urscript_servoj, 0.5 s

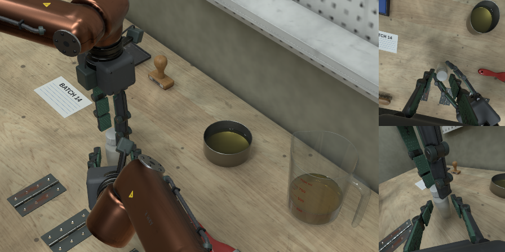R joints 80 46 -84 98 -145 16 -126, 644 94 63, 52 74 -42, 82 -57 0, 57. L joints 93 44 -77 90 98 -88 -118, 650 100 126, 0 0 -100, -3 -100 0, 47. Torso joints 408. Camera 186 -623 950, 48 53 -69, 74 -67 1
servoj([1.3943, 0.7978, -1.4741, 1.7021, -2.5294, 0.2757, -2.1965]) # right
rq_move(151) # right
servoj([1.6268, 0.7715, -1.3377, 1.5649, 1.7054, -1.5349, -2.0511]) # left
rq_move(169) # left
set_torso([0.408])

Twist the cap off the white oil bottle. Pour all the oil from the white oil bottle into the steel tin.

servoj([1.3872, 0.7754, -1.4667, 1.6802, -2.5364, 0.2847, -2.1943]) # right
rq_move(210) # right
servoj([1.6179, 0.7679, -1.3407, 1.5636, 1.6980, -1.5281, -2.0517]) # left
rq_move(224) # left
